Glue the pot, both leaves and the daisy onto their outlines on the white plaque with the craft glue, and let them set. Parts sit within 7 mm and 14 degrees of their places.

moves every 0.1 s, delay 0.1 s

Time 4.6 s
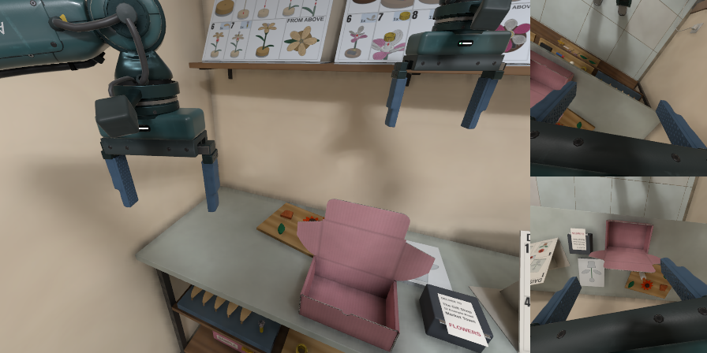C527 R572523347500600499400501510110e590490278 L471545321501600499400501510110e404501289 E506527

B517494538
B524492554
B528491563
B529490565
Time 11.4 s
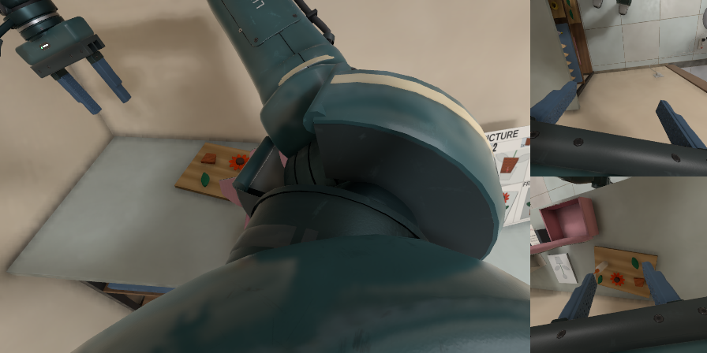C548 R433563355538592493408538508064e486505348 L407538230501600500460501409110e417495157 E434548

R507517507505513495500e498512505
R504509504
R501503502501502499500
hold
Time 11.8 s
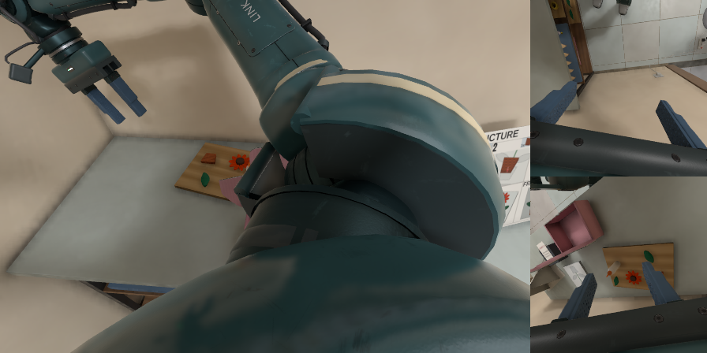C548 R435569357542590492413542525064e486508350 L407538230501600500460501409110e417494157 E434548

hold
R503507503504502498500
R507515508508506496500
R513528515514510492500e498514504
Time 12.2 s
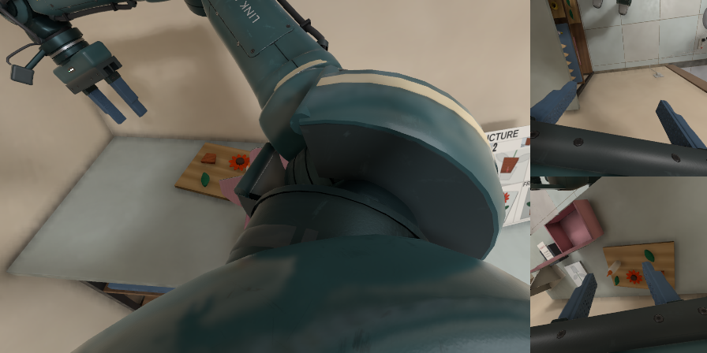C548 R436571358544590494415543529064e485509350 L407538230501600500460501409110e417494157 E434548

R518538520518513490500
R525546522521515489500e498524507
R530547522523515490500e502525509
R536548520523513492500e510528513
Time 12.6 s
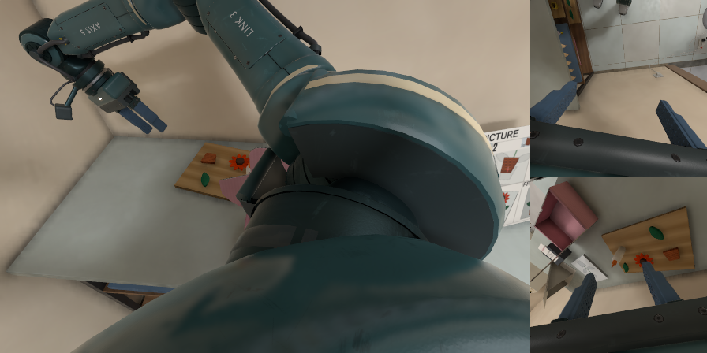C548 R445587367556582508429543556064e484518353 L407538230501600500460501408110e417494157 E434548

R539547518522511494500e515528514
R542545514521511496500e520526514
R544542512521511498500e523526514
R547540510520510499500e526524513
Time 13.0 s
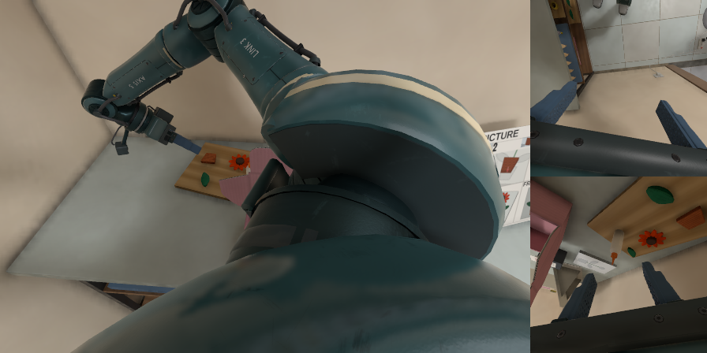C548 R462606374565572523444526578064e492530359 L407538230501600500460501409110e417494157 E434548

R548539508519509500500e526525512
R545538508516507500500e523523508
R539534508512505500500e522522506
R529527507507503500500e517520504
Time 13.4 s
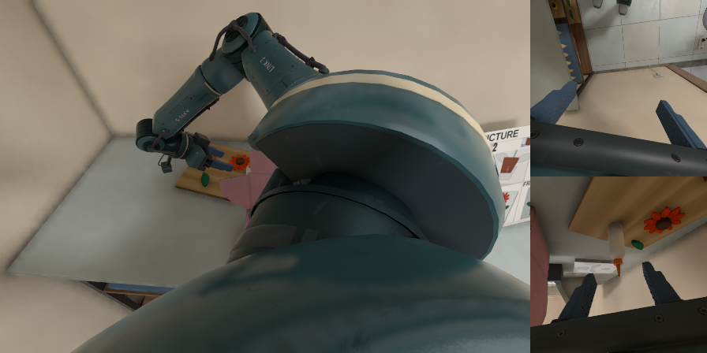C548 R481622377569565533453505588064e502540362 L407538230501600500460501408110e417494157 E434548

R520520506504502500500e512515502
R509511504e507508501
R503504502e502502500
hold
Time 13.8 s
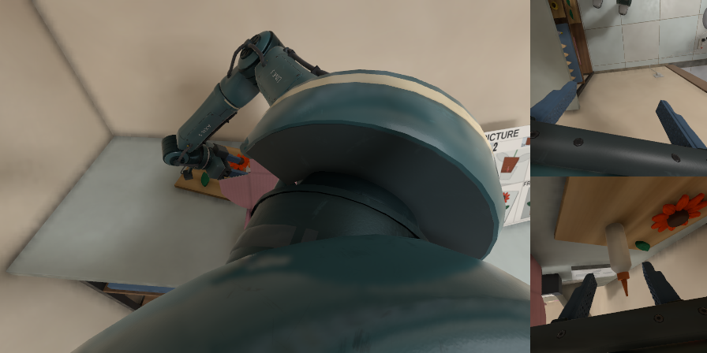C548 R488629380569563535456500590064e505543363 L407537230501600500460501408110e417494157 E434548

hold
hold
hold
R504507502
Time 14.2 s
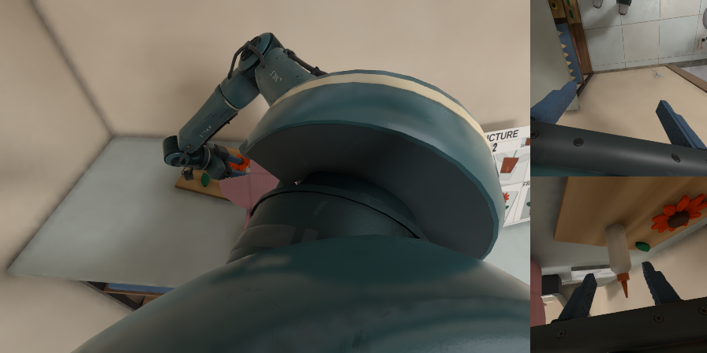C548 R488630380569563534456500590064e505544363 L407538230501600500460501409110e417495157 E434548

R508515505
R513521508e504515499
R516524509e509517500
R518524509
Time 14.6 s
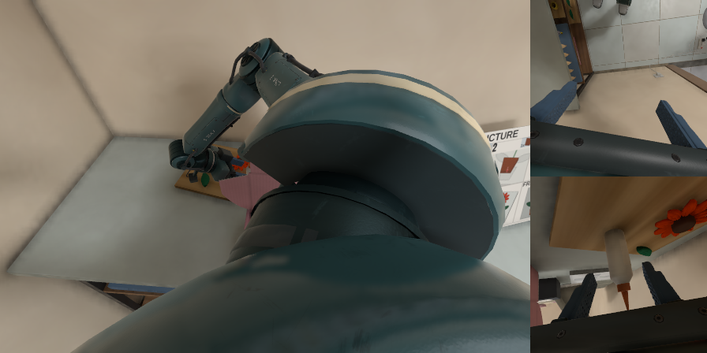C548 R492637382570563534456500590064e507549363 L407538230501600500460501409110e417495157 E434548

R515521508500500500495
R511514506
R508510504
R504505502
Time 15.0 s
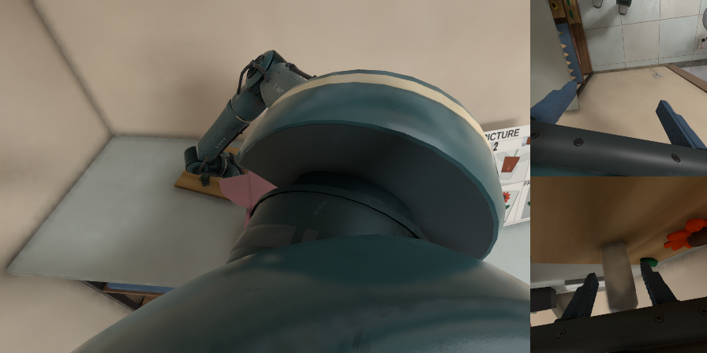C548 R498643385570563534456500590059e508552362 L407537230501600500460501408110e417494157 E434548

hold
hold
R500500500500500500468
hold
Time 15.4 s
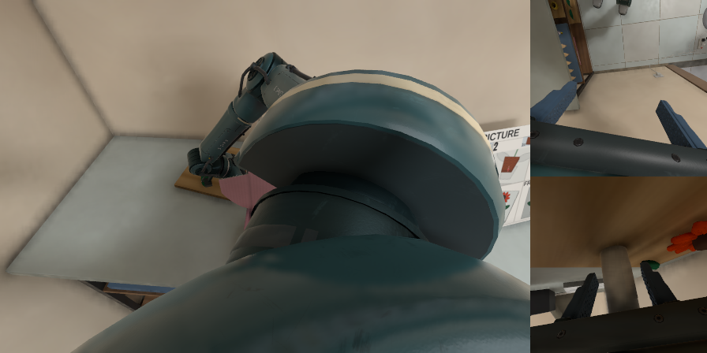C548 R498644385570563534456500590055e508552362 L407537230501600500460501409110e417494157 E434548

hold
hold
hold
hold
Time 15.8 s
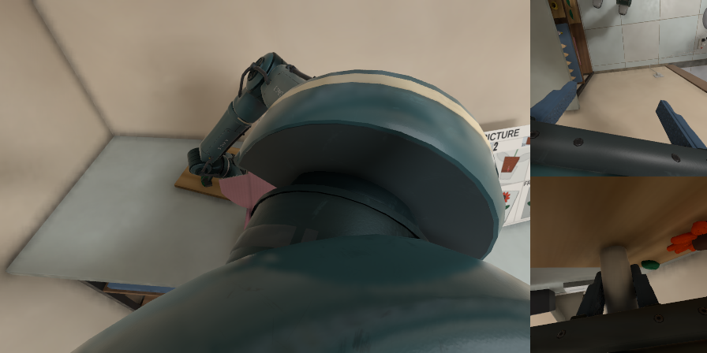C548 R498644385570563534456500590033e508552362 L407537230501600500460501409110e417494157 E434548

hold
R500500500500500500493
R500500500500500500504
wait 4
R500492500
R501485500
R503479500501502501500
R508478498503506501500
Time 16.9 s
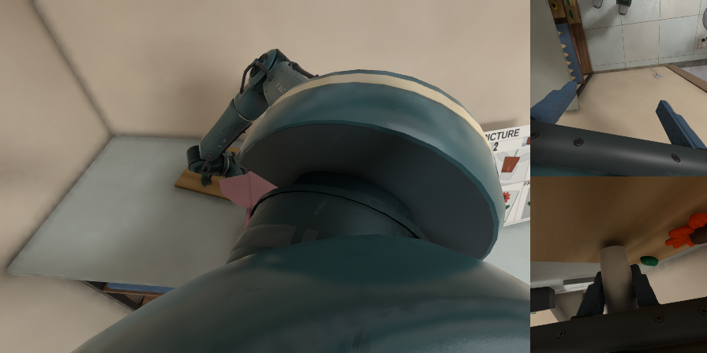C548 R499640385570563534456500590033e511549363 L407537230501600500460501408110e417494157 E434548

R522480495509516503500
R536484493514525504500
R545488492518532504500
R548491490520535503500
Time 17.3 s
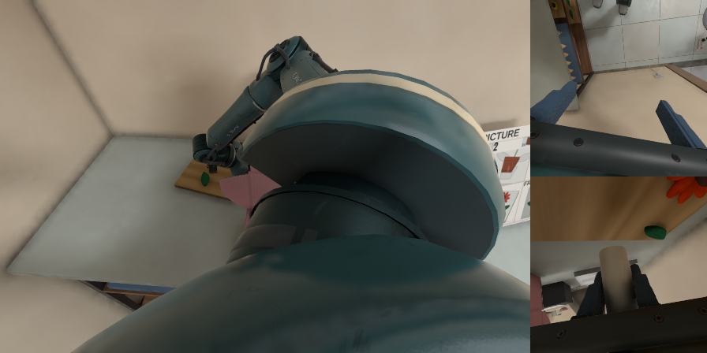C548 R509632383574562525481484597033e524545365 L407537230501600500460501409110e417494157 E434548

R550493489521535501500
R550495490522534498500
R550496491524533496500
R550496491526532493500
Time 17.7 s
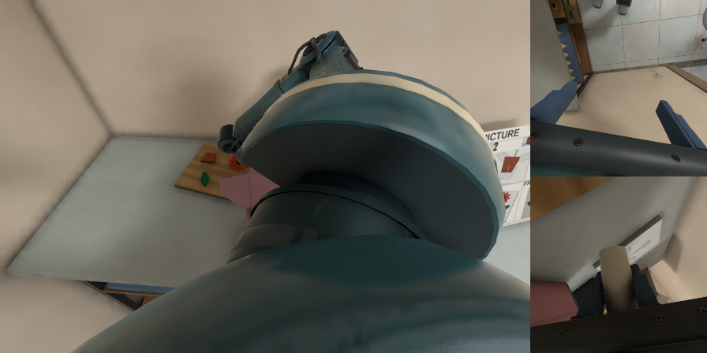C548 R530630379581558504528454584033e537543364 L407537230501600500460501409110e417494157 E434548

R550495492527529491500
R551496494528526490500
R551497497531522489500
R551497499532518489500
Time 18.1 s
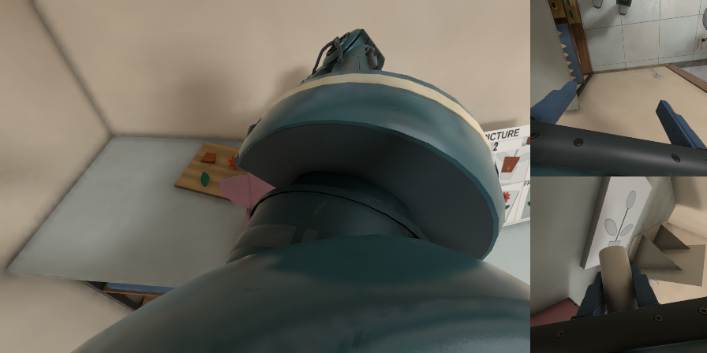C548 R552628376587548492547423542033e547542362 L407537230501600500460501409110e417494157 E434548

R546498504532512490500
R541499507531507491500
R529500509526503493500
R519500508519501496500
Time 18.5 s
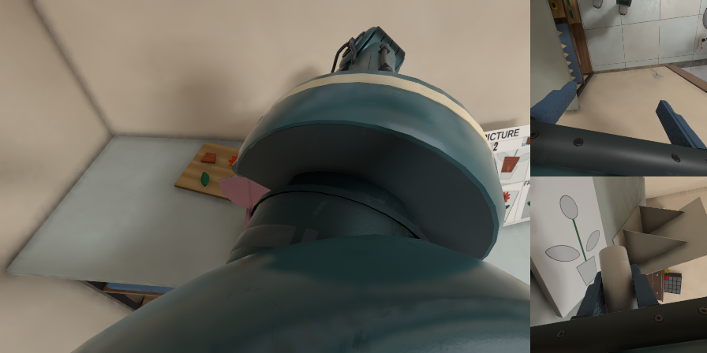C548 R570627378592539498539408495033e551541360 L407537230501600500460501408110e417494157 E434548

R509500505511501498500
R504500502
hold
hold
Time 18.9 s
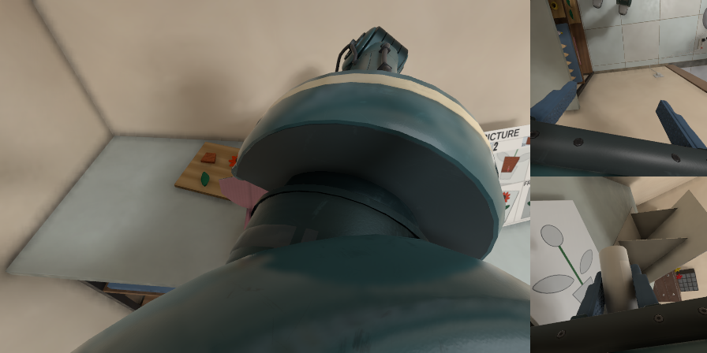C548 R574627380593536502536408482033e552541360 L407537230501600500460501408110e417494157 E434548

R506501505508499500507
R513502511517499499500
R521502519527500499500
R524503526534500500500
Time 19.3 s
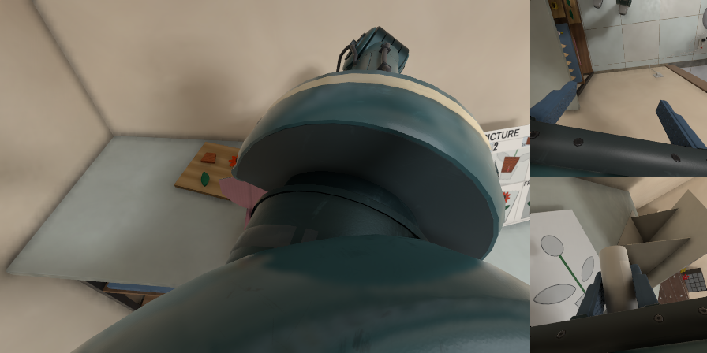C548 R578628383593535508535412468033e552541360 L407537230501600500460501409110e417494157 E434548

R525504532539500502500
R524504536542499504500
R524505538544498506500
R522507537543497507500e489518501
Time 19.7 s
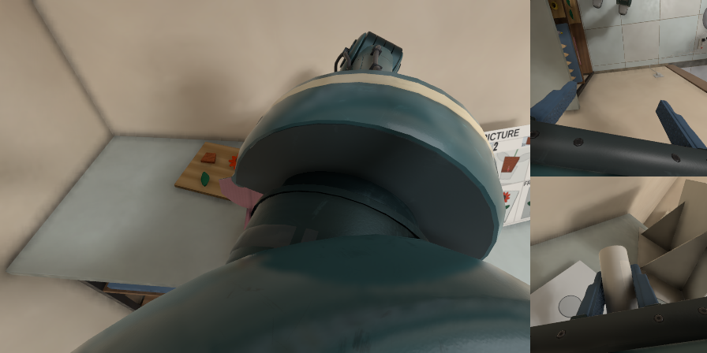C548 R588630397592528527538446425033e549544361 L407537230501600500460501409110e417494157 E434548

R518509530535497507500
R514512521526498506500
R507515512514498504500
R502517504505499501500e493521497
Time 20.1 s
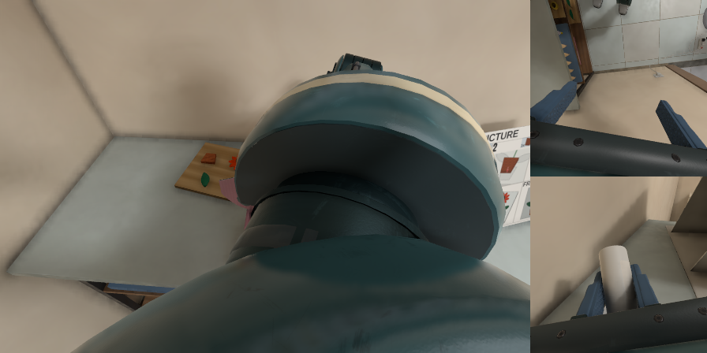C548 R595634408589520542544488411033e544554360 L407538230501600500460501409110e417494157 E434548

R500515500
R499512500
R498506505
R497502509
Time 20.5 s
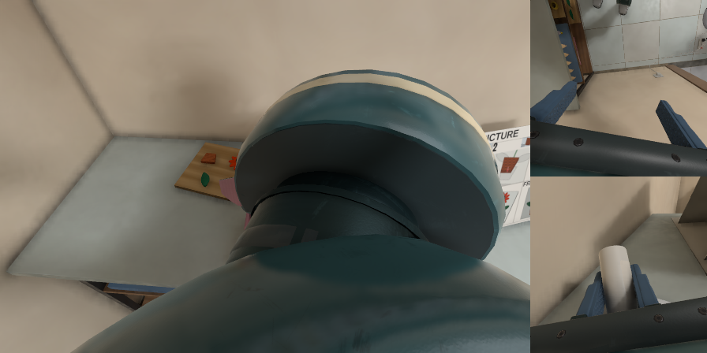C548 R596640409588519543545490411034e542560359 L407538230501600500460501408110e417494157 E434548

R502500510
R507500508
R511500502
R510500495
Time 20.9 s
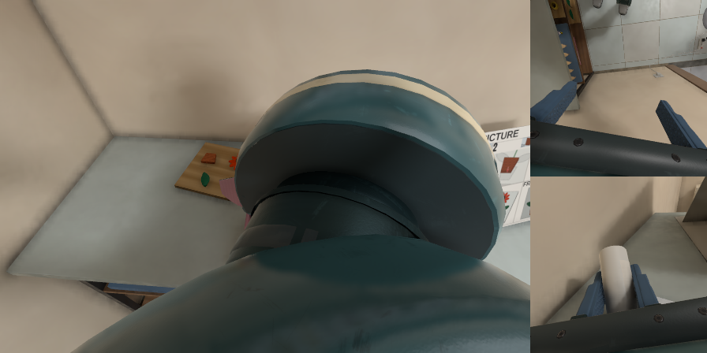C548 R597640413588519543545489411033e542561359 L407538230501600500460501409110e417494157 E434548

R505499490
R500498487500501500500
R504494483500506500500
R512490479500511500500
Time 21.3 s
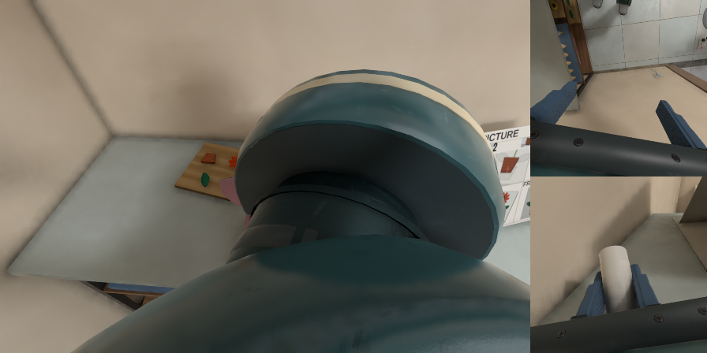C548 R599640408589520541544490411033e544558359 L407538230501600500460501409110e417494157 E434548

R519491475500514500500
R521496472500514500500
R522499470500514500500
R521501471500514500500
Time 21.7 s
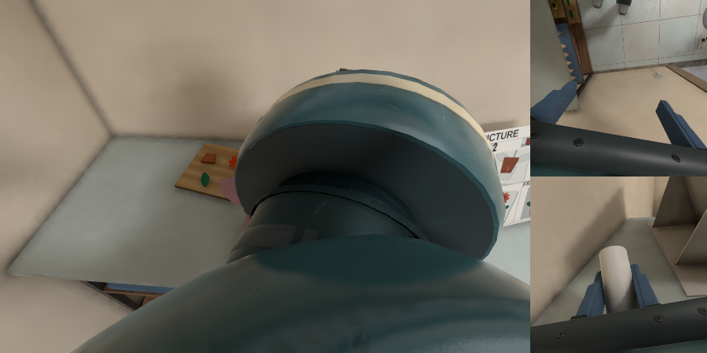C548 R607637398595519524526490404033e546556359 L407538230501600500460501409110e417494157 E434548

R516506475500514500500
R509511481500513500500
R498509488500508500500
R490503492
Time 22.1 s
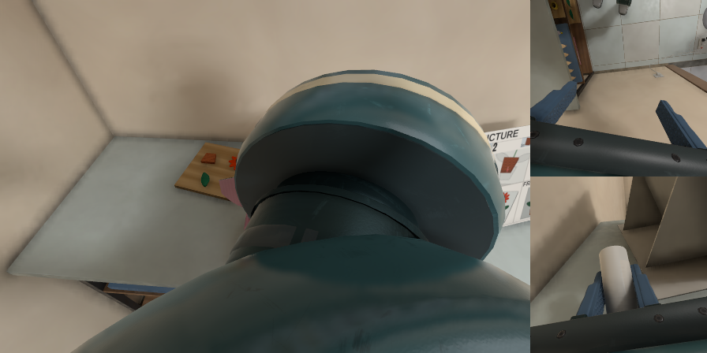C548 R612640388598519505507490401033e546561358 L407538230501600500460501409110e417494157 E434548

R487500494
R487499495
R487499495
R488499494500501500500
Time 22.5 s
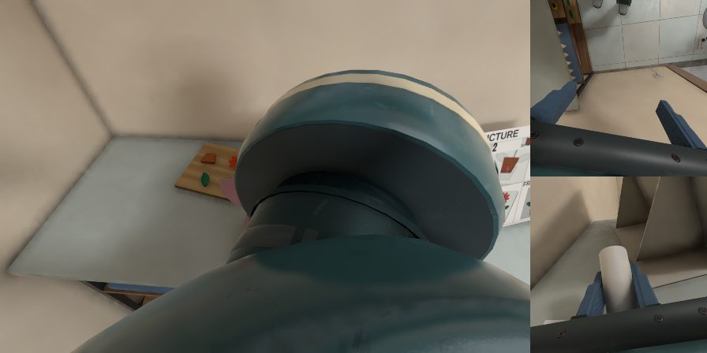C548 R607640385598519505507490401033e545558359 L407538230501600500460501408110e417494157 E434548

R491494488499507500500
R495490482500513500500
R497492477500516500500
R496497475500516500500
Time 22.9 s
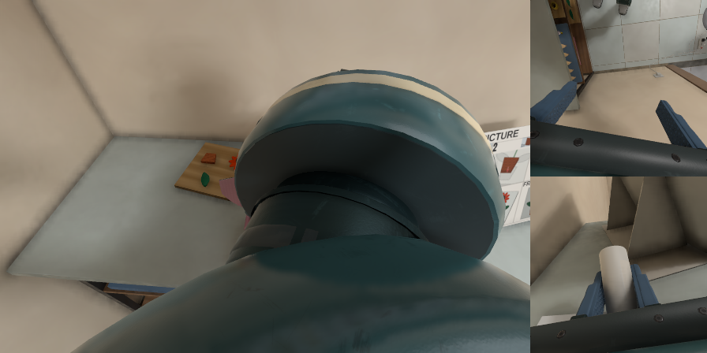C548 R604637380598519493495490401033e546556359 L407538230501600500460501408110e417494157 E434548

R495499474500516500500
R495501475500516500500
R495505479500516499500
R495510483500515500500
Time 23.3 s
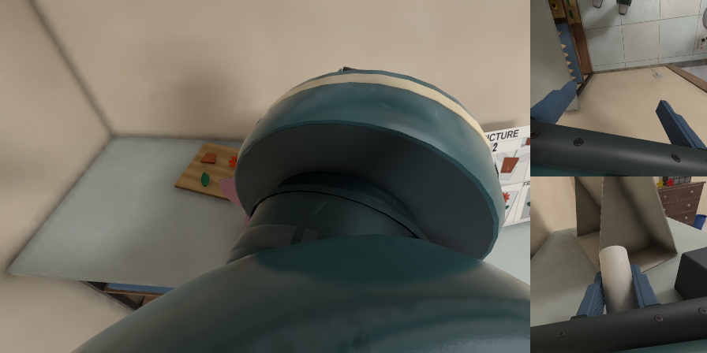C548 R602637369593519470472490405033e546557359 L407538230501600500460501409110e417494157 E434548

R493509486499510500500
R493504488
R491500490
R491499492
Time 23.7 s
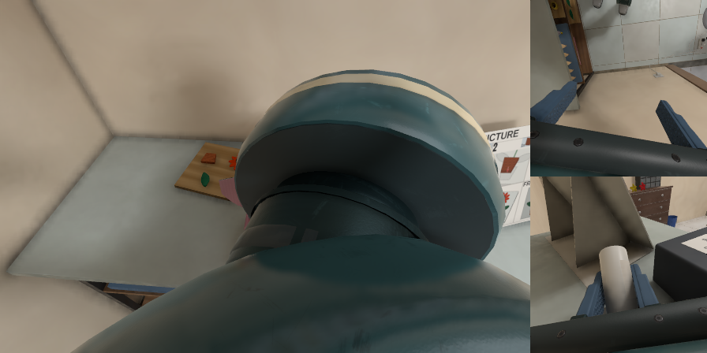C548 R599640363589519459461489409033e545560358 L407538230501600500460501409110e417494157 E434548

R491499499
R492500506
R492501510
R493499511500499500500
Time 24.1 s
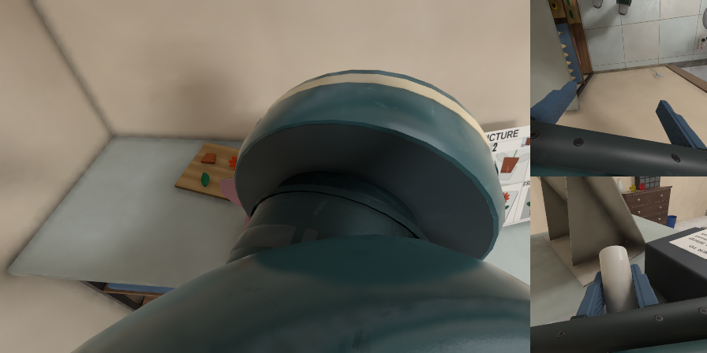C548 R595640364589519459461489409033e544560359 L407538230501600500460501409110e417494157 E434548

R496494516500493500500
R500489521500486500500
R501491529501483500500
R499498535501482500500
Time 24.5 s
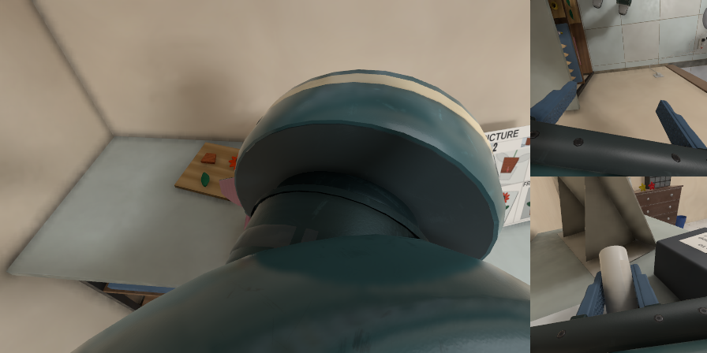C548 R594637371594519471473489404033e544557360 L407538230501600500460501408110e417494157 E434548

R498506532500482500500
R498511522499483500500
R495508513500489500500
R491503508
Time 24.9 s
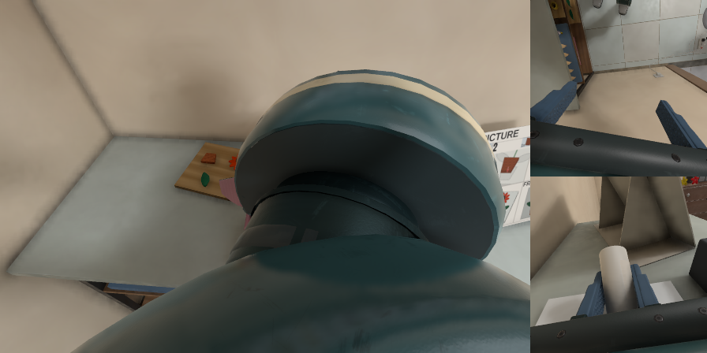C548 R593640383598519495497489401033e542559359 L407538230501600500460501409110e417494157 E434548

R488500507e493501501
R487500506e491504502
R487500506
R488499506
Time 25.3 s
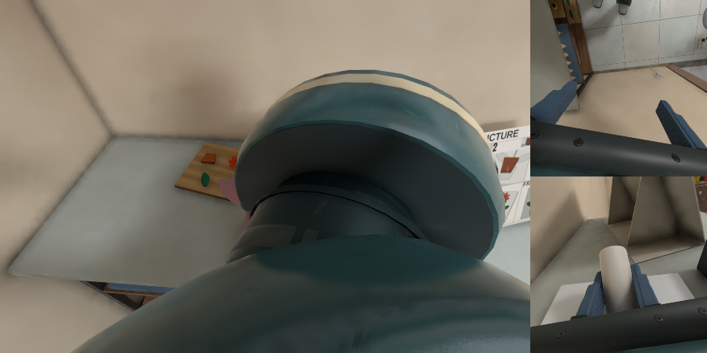C548 R588640385598519496498490401033e539560360 L407538230501600500460501409110e417494157 E434548

R493494504
R498489501
R500487500
R500488500
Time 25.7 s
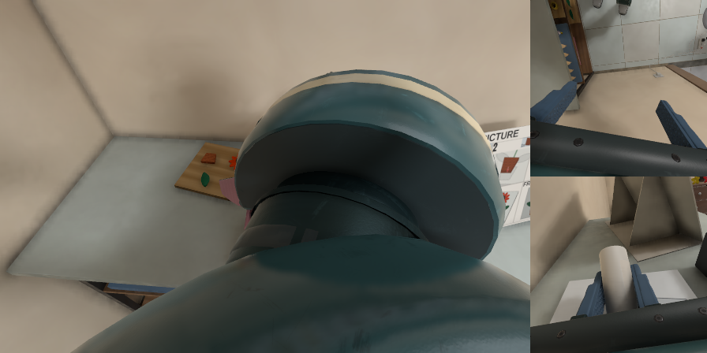C548 R586637387598519496498490401033e541557360 L407538230501600500460501409110e417494157 E434548

hold
R500498500
hold
hold
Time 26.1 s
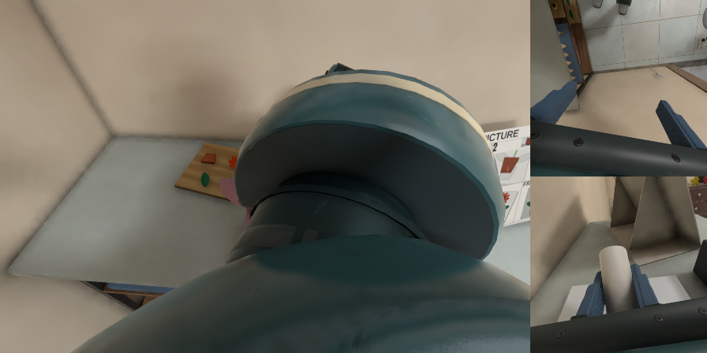C548 R586635387598519496498490401033e542555361 L407538230501600500460501409110e417494157 E434548

R499495500499500500492
R497492500498500501500
R491494501494499503504
R482497502489497505500
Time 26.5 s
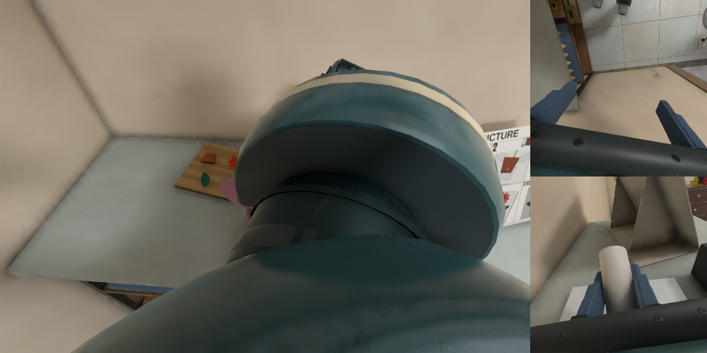C548 R584633387598521496499486401033e543553361 L407538230501600500460501409110e417494157 E434548

R467499504482494508500
R455499505475490511500
R449499505471487513500
R450499505471486512500
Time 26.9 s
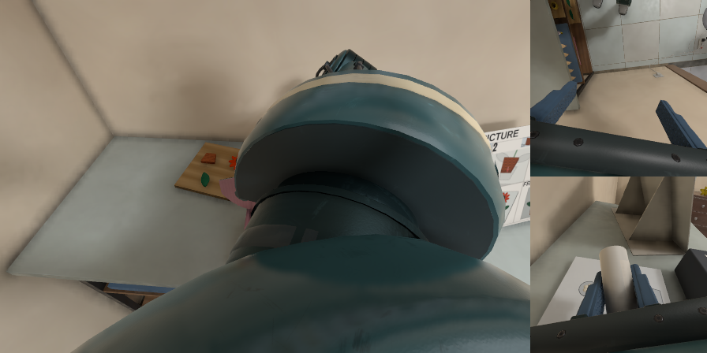C548 R567632389594534499516455412033e543549362 L407538230501600500460501408110e417494157 E434548

R451501505470483511500
R452501504468481511500
R455501503467479510500
R458501502468477508500
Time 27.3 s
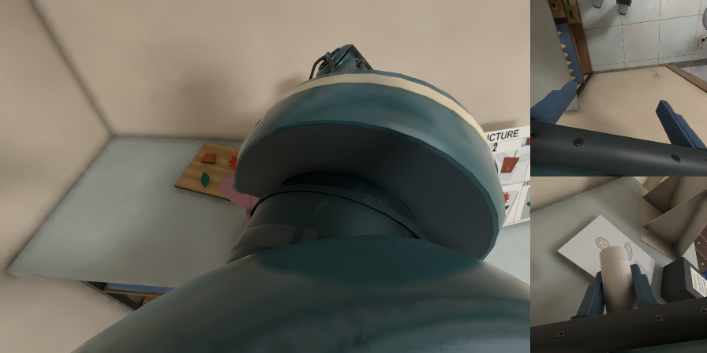C548 R547632390587550503544427448033e541548362 L407538230501600500460501409110e417494157 E434548

R463501501470476507500
R469500500473478505500
R478500500479483503500
R484500500485487502500
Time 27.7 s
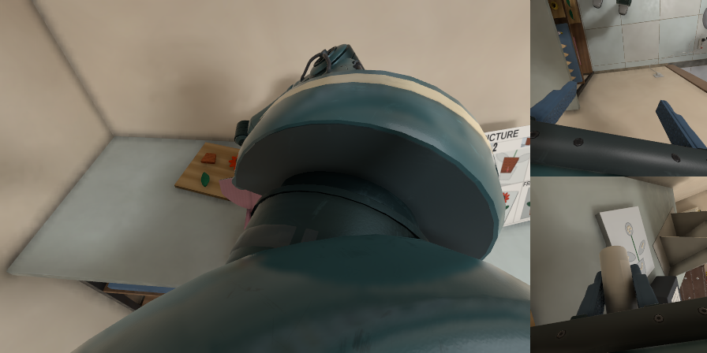C548 R534633391581558508559419495033e538549363 L407538230501600500460501409110e417494157 E434548

R492500500492493501500
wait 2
R500500500500500500500
hold
R506499499502502499507
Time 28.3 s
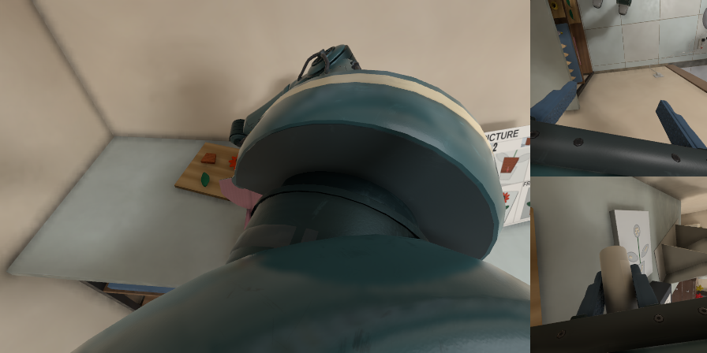C548 R531633391580560509559420505033e537549363 L407538230501600500460501409110e417494157 E434548

R516496498506506498500
R528493497512511497500
R539489496517515496500
R547488495521518494500
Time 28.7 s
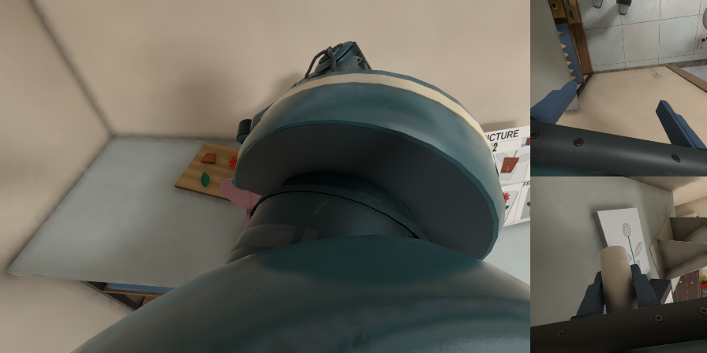C548 R542630390583555507555418484033e543546362 L407538230501600500460501409110e417494157 E434548

R553488494524519493500
R554490494526519492500
R555492495527518491500
R555496495528517491500
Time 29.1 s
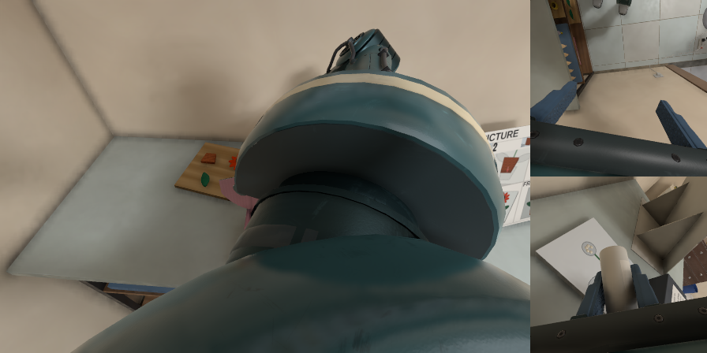C548 R565626387590544502536427442033e551541360 L407538230501600500460501408110e417494157 E434548

R555499494529516491500
R555502494529515490500
R554505495529514490500
R553509494529513490500
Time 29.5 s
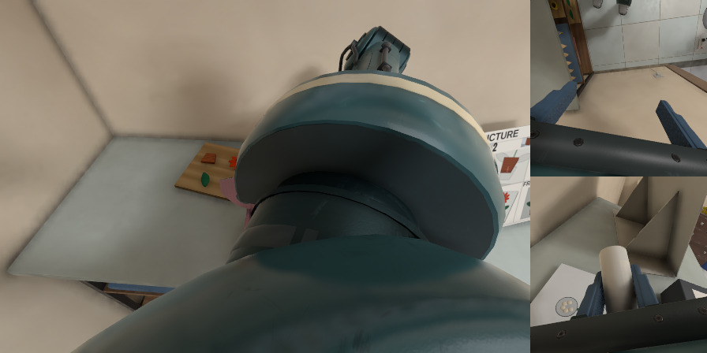C548 R588626385595531497511456411033e552542360 L407538230501600500460501409110e417494157 E434548

R552512494529511490500
R544516495525508491500e484525502
R531519497518506494500e482528501
R515520500511503497500e485528499
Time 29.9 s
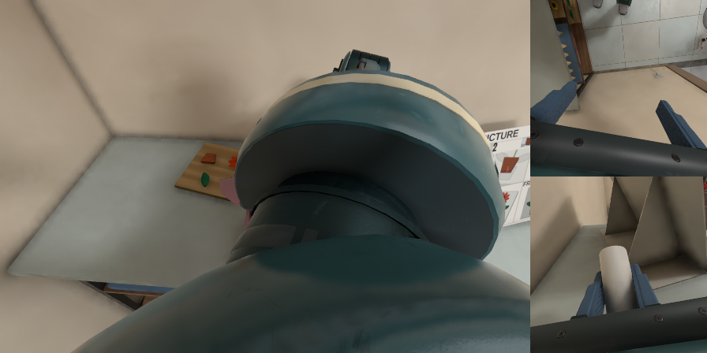C548 R607633383598520494496490401033e546552360 L407538230501600500460501409110e417494157 E434548

R506520499
R501518499
R499514500
R498508499
